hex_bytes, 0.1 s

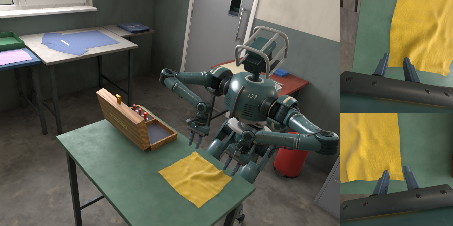R 216 914 1160, -15 95 -29, -75 8 65, 36. L 374 912 984, -26 96 -11, -69 -11 72, 35. Base. Camera 988, 5 53 85, 100 -10 0

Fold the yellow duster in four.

8337FC8067D67EC8E6ACB8337F78058177CA72AA6F800800800
